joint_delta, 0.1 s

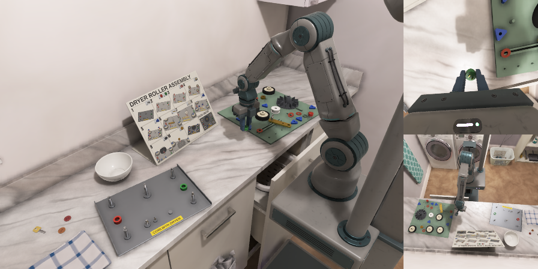R joints 1 24 -6 118 3 39 3, 491 -49 101, 0 -1 -100, -22 -98 1, 23. Torso joints 605. Base. Camera -138 803 821, 60 -55 -59, -70 -72 -4

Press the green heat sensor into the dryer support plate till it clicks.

R442495526508483496520477 B500500500
